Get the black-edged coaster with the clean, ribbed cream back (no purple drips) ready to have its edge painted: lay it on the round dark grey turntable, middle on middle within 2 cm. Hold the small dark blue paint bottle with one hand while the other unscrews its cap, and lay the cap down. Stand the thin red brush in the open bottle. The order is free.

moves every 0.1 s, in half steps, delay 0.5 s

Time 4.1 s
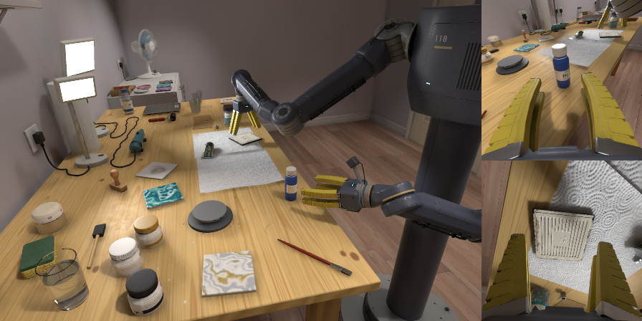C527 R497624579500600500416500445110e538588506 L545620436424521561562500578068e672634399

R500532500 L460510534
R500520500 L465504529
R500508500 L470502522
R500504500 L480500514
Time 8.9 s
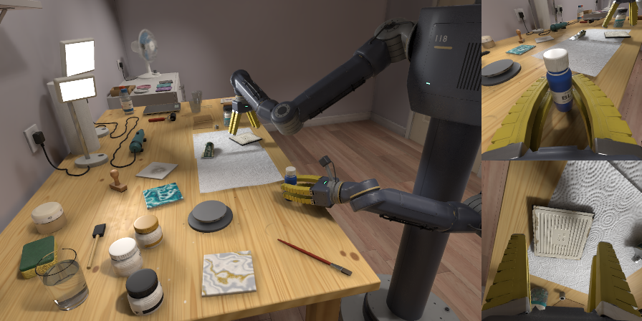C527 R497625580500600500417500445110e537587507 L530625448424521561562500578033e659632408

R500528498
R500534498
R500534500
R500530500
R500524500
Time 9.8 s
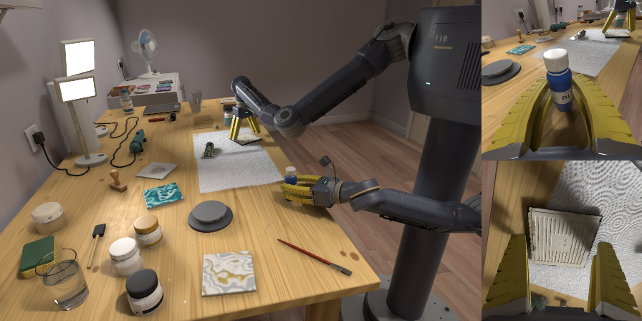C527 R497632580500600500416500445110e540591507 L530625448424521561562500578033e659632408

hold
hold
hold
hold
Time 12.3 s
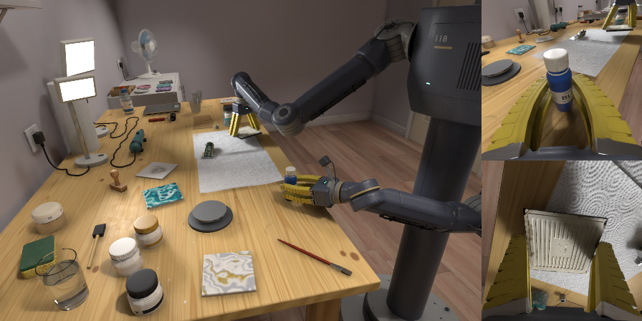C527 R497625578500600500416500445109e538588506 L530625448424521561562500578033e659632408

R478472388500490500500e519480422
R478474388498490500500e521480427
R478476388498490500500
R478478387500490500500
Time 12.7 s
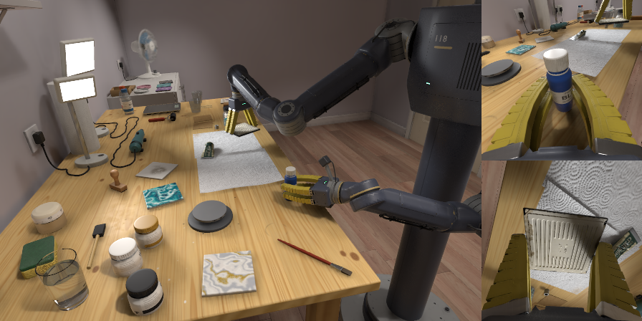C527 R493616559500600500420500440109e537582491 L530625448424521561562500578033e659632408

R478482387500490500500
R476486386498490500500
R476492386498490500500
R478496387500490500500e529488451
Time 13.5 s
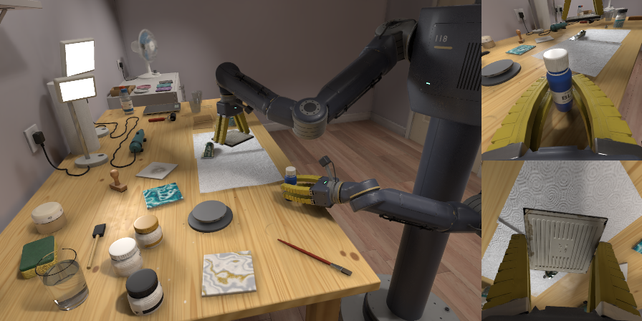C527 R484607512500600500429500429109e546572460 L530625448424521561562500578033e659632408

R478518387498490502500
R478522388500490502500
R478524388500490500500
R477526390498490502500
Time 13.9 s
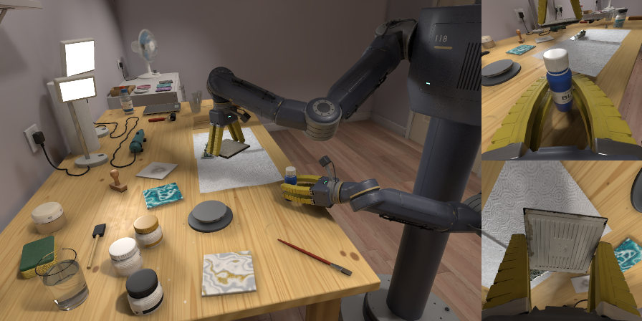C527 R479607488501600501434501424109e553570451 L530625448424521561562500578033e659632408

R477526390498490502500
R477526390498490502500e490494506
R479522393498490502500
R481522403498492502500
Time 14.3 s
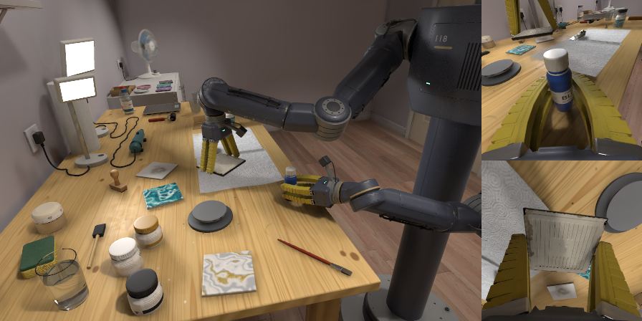C527 R475611465501600501440501420109e557568445 L530625448424521561562500578033e659632408

R484516425498494502500
R489512450498496502500
R493504476498498502500
hold
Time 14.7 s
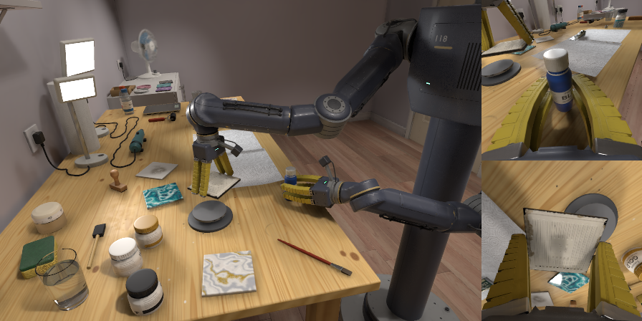C527 R470617442501600501446501416109e556566445 L530625448424521561562500578033e659632408

hold
R500500502
R500502502
R500512502
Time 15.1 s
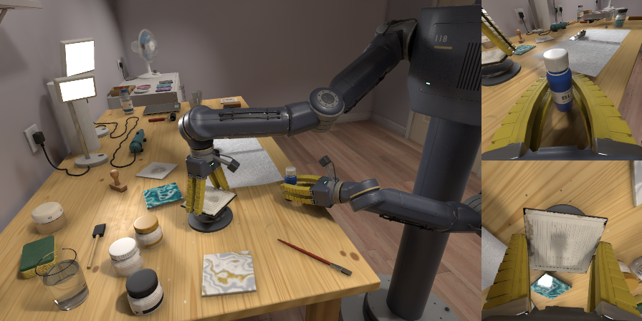C527 R468620427500600500449500414109e552562447 L530625448424521561562500578033e659632408

R500524500
R500528500
R498524500
R498520500
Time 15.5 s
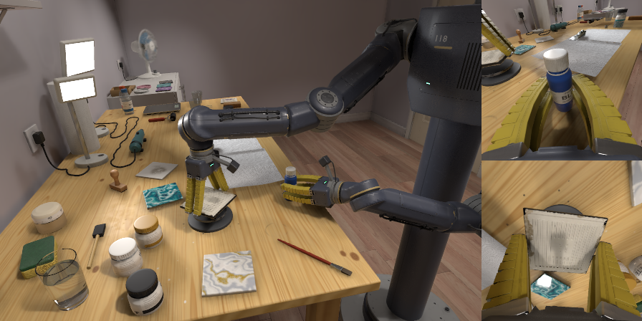C527 R467620427500600500450500414109e551562448 L530625448424521561562500578033e659632408

R500518500500500500510
R500512500
hold
hold
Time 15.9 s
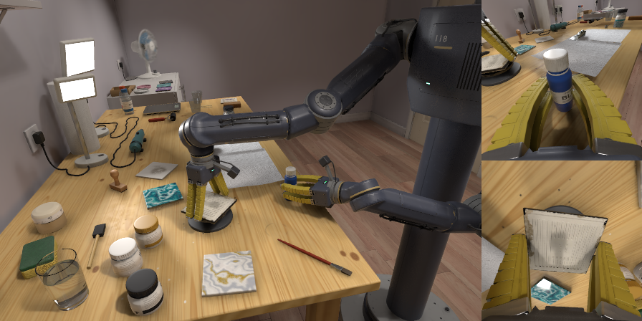C527 R467625427500600500450500414109e551564449 L530625448424521561562500578033e659632408

hold
hold
hold
R500484500
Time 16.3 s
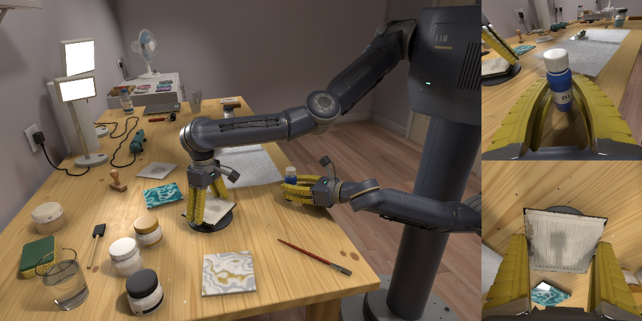C527 R467628427500600500450500414109e550565450 L530625448424521561562500578033e659632408

R500468500
R500472500e500498498
R500490500e497514512
R500500502e494520519
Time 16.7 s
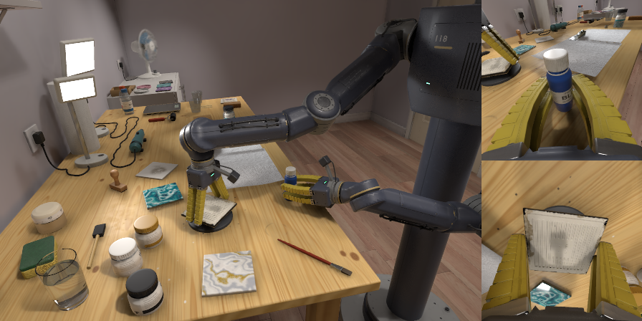C527 R467628427500600500450500414110e550565451 L530625448424521561562500578033e659632408

Re494518519
Re494518519
Re491518521
Re491516523
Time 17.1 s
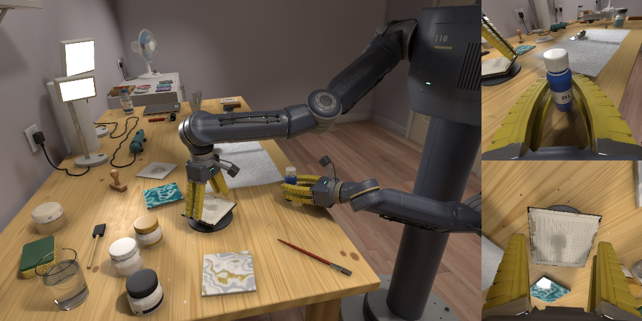C527 R467624427500600500450500414110e551564449 L530625448424521561562500578033e659632408

Re491514523
Re490514524
Re490514524
Re488510524
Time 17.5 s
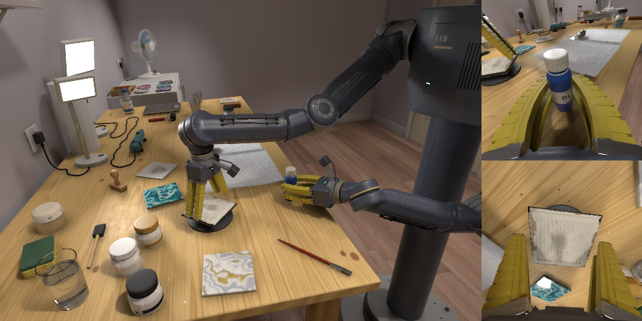C527 R467623427500600500450500414110e549568453 L530625448424521561562500578033e659632408

Re488510524
Re488508526
Re486508528
Re486506528
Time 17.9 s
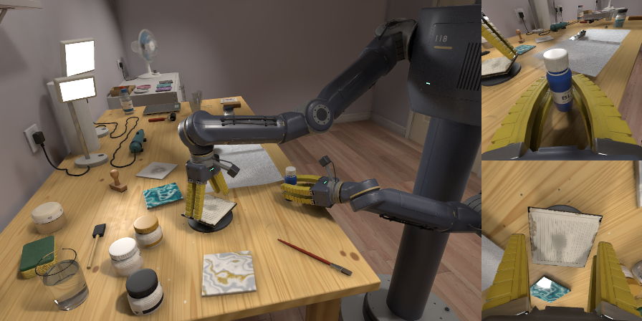C527 R467624427500600500450500414110e548571458 L530625448424521561562500578033e659632408

Re486504528
Re484502527
Re483500529
Re483498529
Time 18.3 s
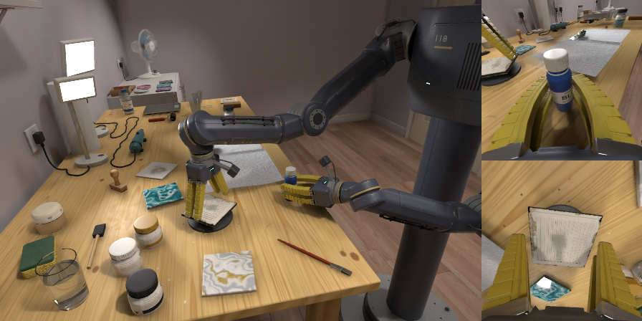C527 R467624427500600501450500414110e545573463 L530625448424521561562500578033e659632408

Re483496529
Re483494529
Re481490529
Re482488527
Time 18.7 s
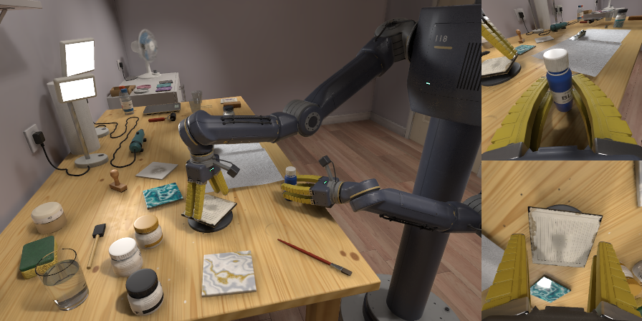C527 R467623427500600501449500414110e542574468 L530625448424521561562500578033e659632408

R500500498e482486527
Re482486527
Re482484527
Re482482525
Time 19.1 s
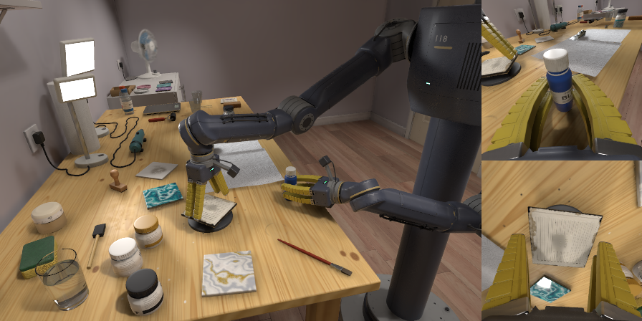C527 R467624427500600501450500414110e539573474 L530625448424521561562500578033e659632408

Re483478523
Re483478521
Re483476521
Re483474519
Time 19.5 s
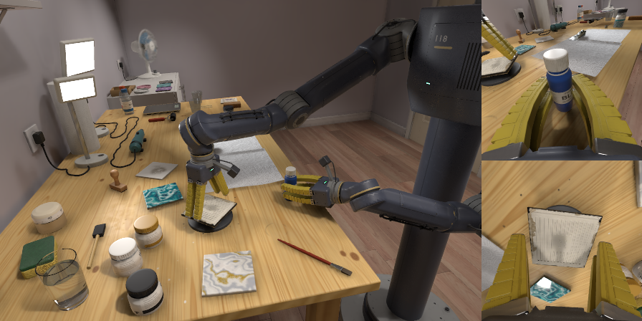C527 R467624427500600501449500414110e535571480 L530625448424521561562500578033e659632408

R503486503498498500460e485476523
R515454505498496500460e484482535
R532430511500496500460e482490553
R556428517500494498500
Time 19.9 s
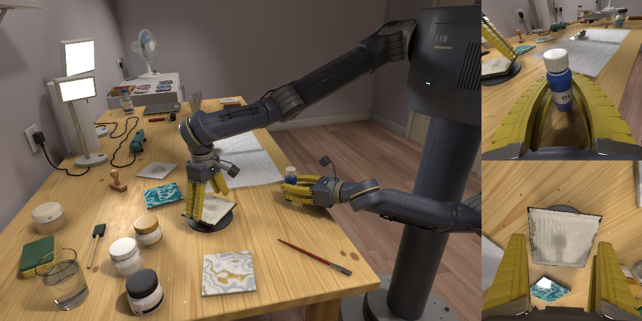C527 R467624427500600500449500414110e532567484 L530625448424521561562500578033e659632408

R576440525500494498460
R588448530500494498460
R591456531500494498467
R594464529501494496500
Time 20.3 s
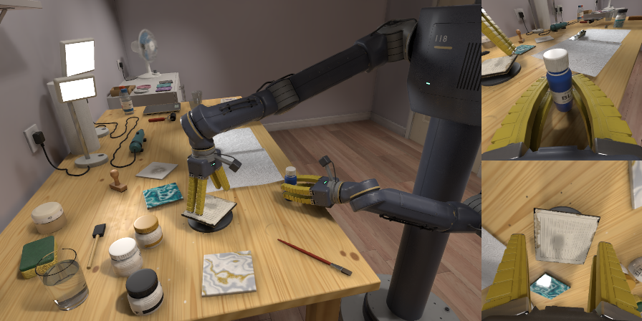C527 R469618428499600500451500413108e528562490 L530625448424521561562500578033e659632408

R596472530501494496500
R598480530501492496500
R600488531501492496500
R600494531500494498500
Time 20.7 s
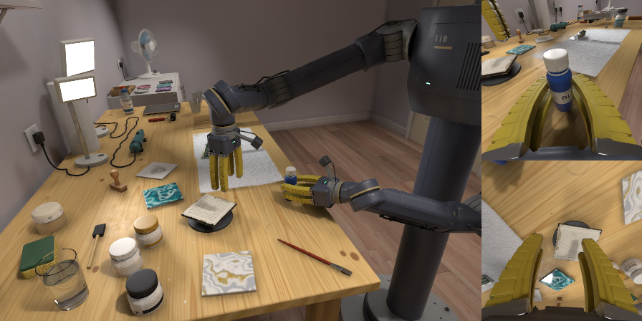C527 R485605433498600500455499411059e525562506 L530625448424521561562500578033e659632408

R598498530500494498500e501496541
R592502529500494498500e503502533
R579506524501494496500
R558506517
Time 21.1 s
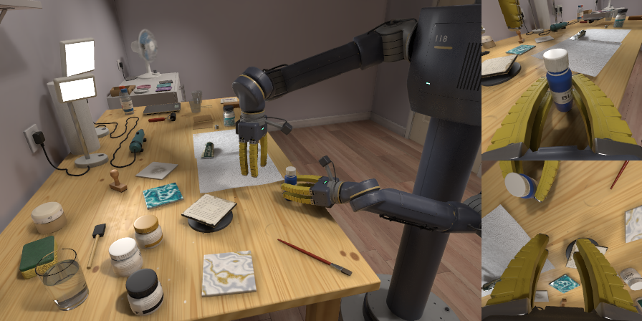C527 R505600439499600500459500409047e523559520 L530625448424521561562500578033e659632408

R535502510
R516500503e499490506
hold
hold
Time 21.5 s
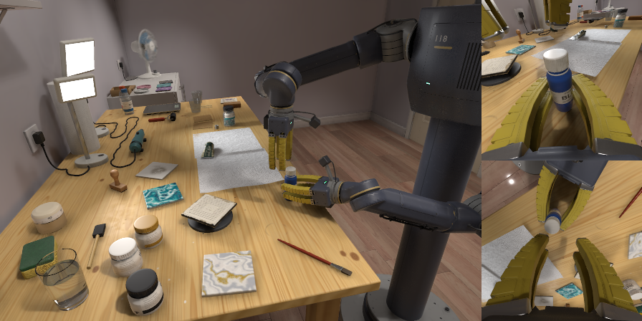C527 R525600445499600500463500407047e524558529 L530625448424521561562500578033e659632408

hold
R500518500
R498536500
R498544502
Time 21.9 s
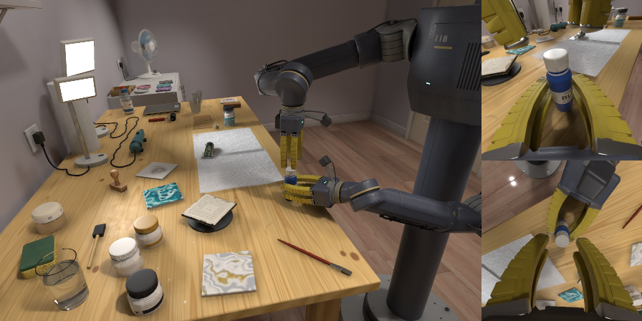C527 R531601447500600500464500407047e524557532 L530625448424521561562500578033e659632408

R498538502
R500522500
R500508500
hold
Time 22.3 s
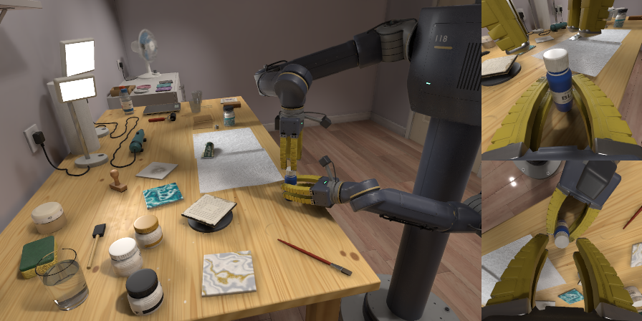C527 R531603447500600501464501407047e524557532 L530625448424521561562500578033e659632408

R500500500500500500460
R500500500500500500460
R500500500500500500460
hold
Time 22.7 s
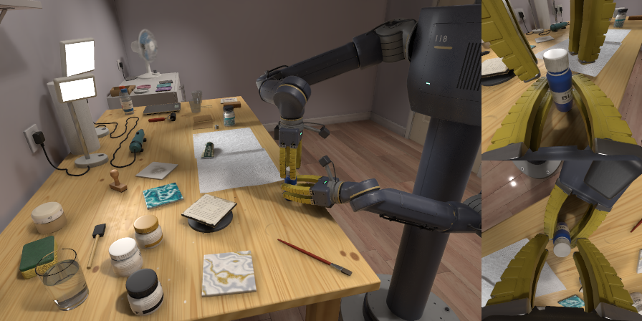C527 R531610447500600501464501407047e525562532 L530625448424521561562500578033e659632408

R500500500500500500460
hold
hold
hold
hold
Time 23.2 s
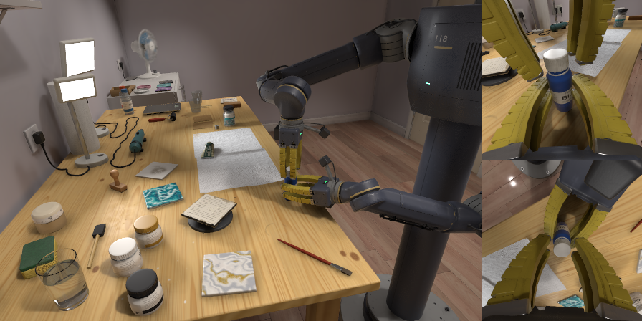C527 R531610447500600500464501407035e525562532 L530625448424521561562500578033e659632408

hold
hold
hold
R500500500500474500500e506514499
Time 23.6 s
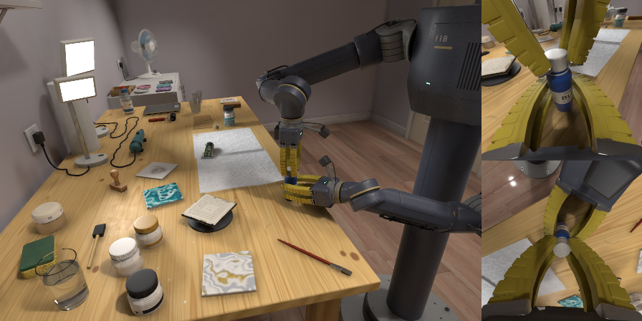C527 R531610447500600500464501407017e525562532 L530625449424521561563500578033e659632408

R500500500500444500500e508524500
R500500500500416500500e511528498
R500500500500398500500e511530496
R500500500500388500500e513532495
R500500500500386500500e514534493
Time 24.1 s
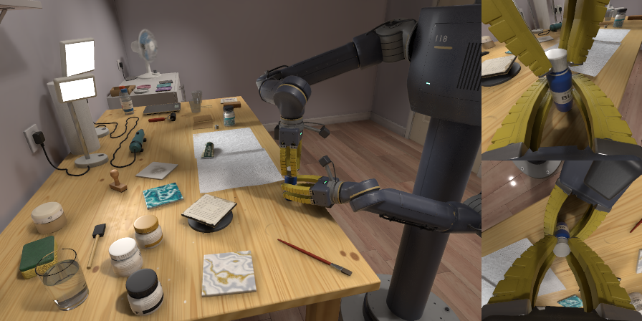C527 R531610447500600500466501406016e525562532 L530625448424521561563500578033e659632408

R500500500500386500500e514536493
R500500500500386500500e516536491
R500500500500388500500e517536489
R500500500500388500500e517536489
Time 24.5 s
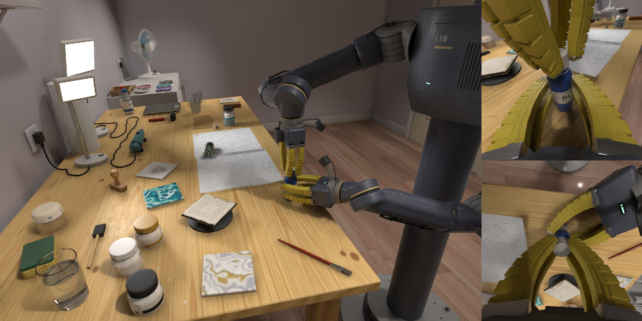C527 R531609447500600500527500404016e527567532 L530625448423521561562500578034e659632408

R500500500498388500500e517536487
R500500500498388500500e519536488
R500500500500390502500e515526489
R500500498500394502500e508516492
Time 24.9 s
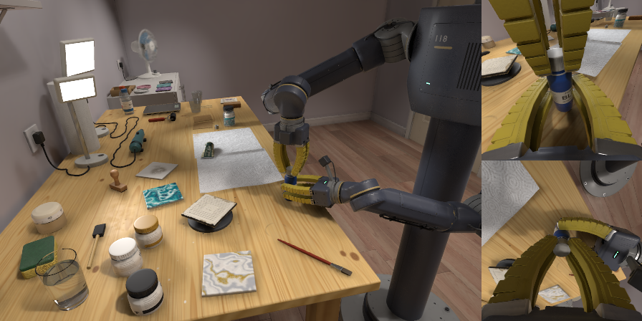C527 R531609448500600500589500454016e530575530 L530625449424521561562500578033e659632408

R500500500500396500500e503506497
R500500500500394500500e502502500
R500500500498394500500e500500502
R500500500498396500500e500498502
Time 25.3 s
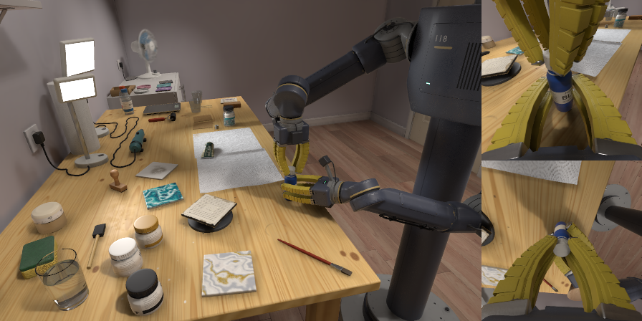C527 R531609447501600500595499532016e534582528 L530625448423521561562500578033e659632408

R500500500500396500500e502502500
R500500500500394500500e502504498
R500500500500394500500e502502500
R500500500498396500500e500500502
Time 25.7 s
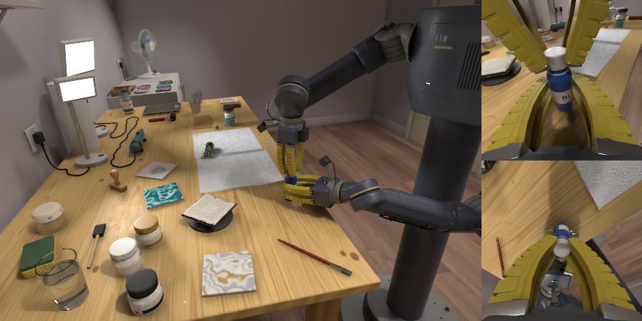C527 R531609447500600500546500589016e535584526 L530625448424521561562500578033e659632408

R500500500498396500500e500500502
R500500500500394500500e500502500
R500500500500392500500e500502498
R500500500500392500500e500500500
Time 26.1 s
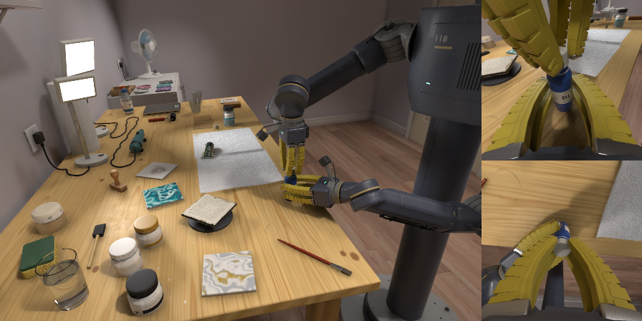C527 R531609447500600500474500596016e535584526 L530625448424521561562500578033e659632408

R500500500500392500500e500498502
R500500500500394500500e498498502
R500500500500398500500e500502500
R500500500500408500500e500500500
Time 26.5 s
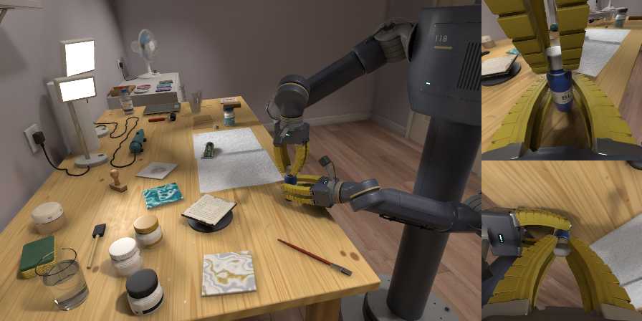C527 R531609447500600500415500552016e535584527 L530625448424521561562500578033e659632408

R500500500500424500500e495492503
R500496500500452500500e491484504
R500492500500480500500e491482504
R500494500e493488503
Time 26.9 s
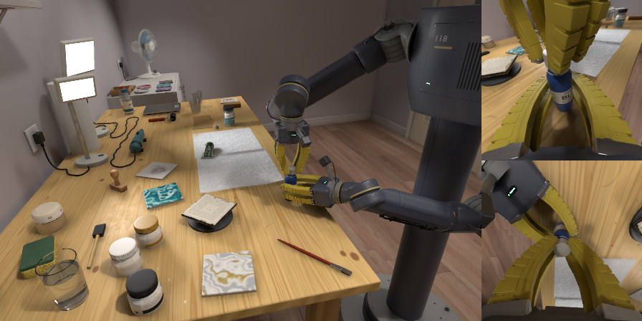C527 R531609447500600500402500479016e535583527 L530625448424521561562500578033e659632408

hold
hold
hold
R500482500
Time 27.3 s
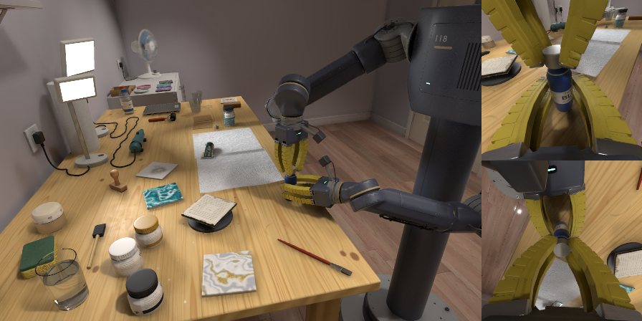C527 R531608447500600500422500437016e534582527 L530625448424521561562500578033e659632408

R494466501e478458505
R472460504e475450509
R449470507500504498500e483464511
R426494512500520498500
R415520512500540500500
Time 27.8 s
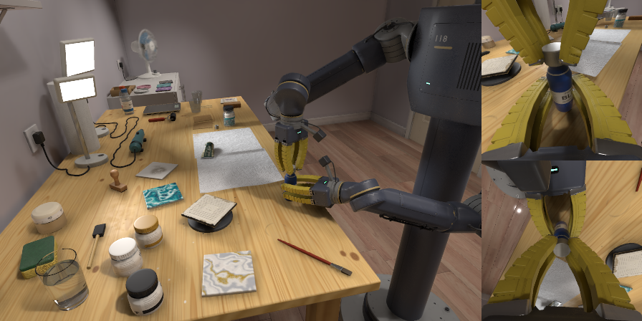C527 R531608447500600500422500437016e533580527 L530625448424521561562500578033e659632408

R426554510500562502500
R443578508499576504500
R457592507499584504500e533562499
R466592505500586502500e533558497
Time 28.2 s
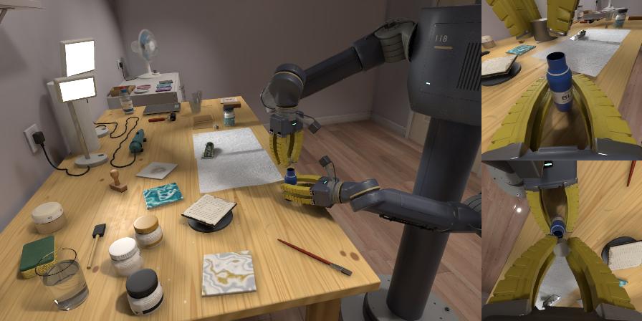C527 R526601448500600500422500438016e529572529 L530625448424521561562500578033e659632408

R479578503500584502500e525544497
R487560501500584502500e518528500
R493544503500584502500e511516505
R496536501500582502500e505510503
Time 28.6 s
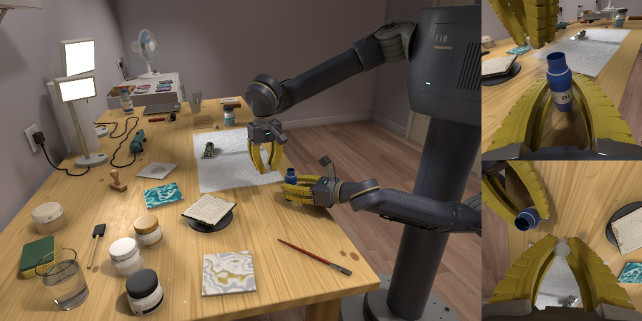C527 R511610450501600500404501473016e531577529 L530625448424521561562500578033e659632408

R498530502500570500500e505508503
R500524500500554500517e506508501 L500500500500500500527
R500514500500532500500
hold
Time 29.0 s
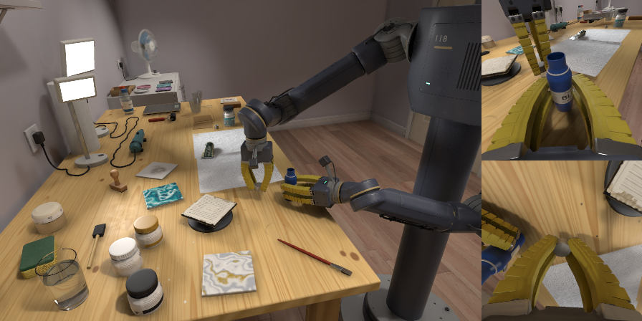C527 R505626451501600500405501533016e536586529 L530625448424521561562500578033e659632408

R500500500
hold
hold
hold
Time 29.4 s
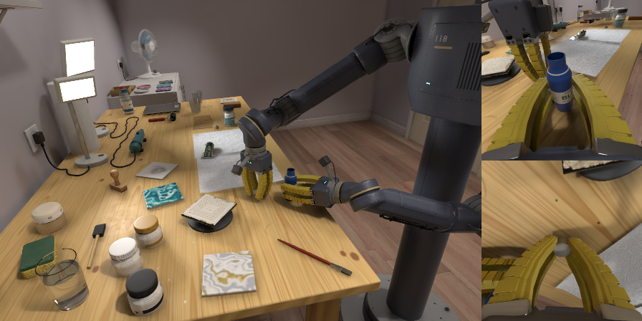C527 R505632451500600500433500574016e538588530 L530625448424521561562500578033e659632408

hold
hold
hold
R500482500500500500512 L515496489
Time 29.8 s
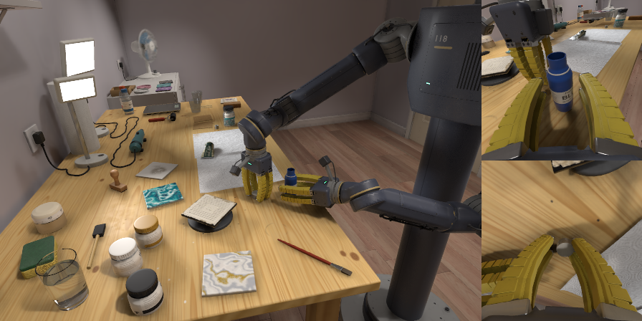C527 R505633451500600500437500578032e538588530 L530625448424521561562500578061e659632408

R500462502 L533492473500500500460
R495438515496504507500 L550486450497500495460
R491428533493508515500 L553482436492500490460
R486432552487512522500 L536484432484502482500
R484448562484514525500e518494586 L512488437479502475468e473476420
R480460569484514527500e529504591 L495490441476502470500e449464419
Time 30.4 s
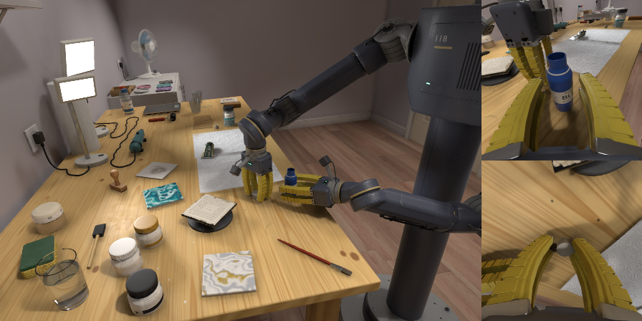C527 R505632451500600500437500578032e537587530 L531624448424521561562500578061e660632407

R480462569484514527500e533502589 L492492445474500468500
R480462569485516529500e535498590 L490494442474500468500
R480462571485516529500e538494588 L490494444474502470500e436434404
R480460571483516529500e542490587 L492498445474502470500e437416389
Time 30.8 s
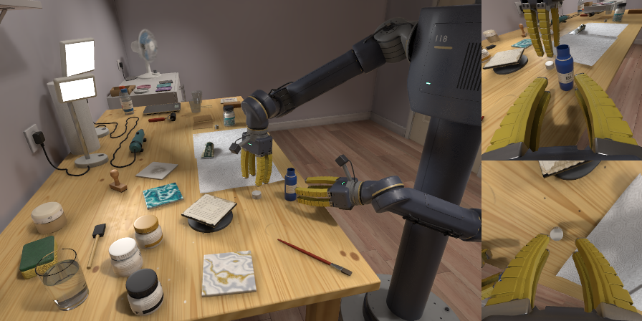C527 R503618457490599495441498581045e535580540 L540621436425530559562500578039e666632395

R480460569483516529500e544486586 L492500443474500470500e437402386
R482462564486514528500e544484579 L492504443476500468500e437394398
R483466558486512526500e542480571 L492504443476502468500e436388412
R486474546490510518500e533482555 L492506443476502468500e437384426
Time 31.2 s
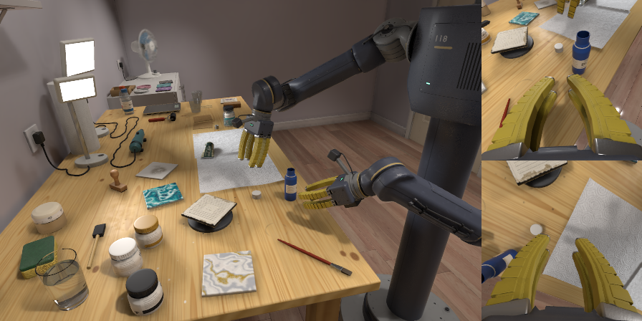C527 R499610472469594486451497587045e541581558 L539620424435555552563500578021e654623379

R493484531493506513500 L494508445474502470500e439386443
R497492514 L492510443474500470500e440400466
R499498506 L492510443474500468500e443418487
L492510443476500468500
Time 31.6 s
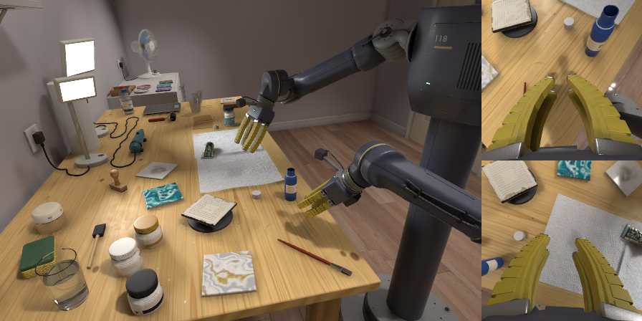C527 R495601486449584480461498592045e550578576 L537620412449576540563501578021e642605357

L492510445476502470500
L493510447476502472500e444428510
L494510454477502472500e446426514
L494508462482500480500e458444515
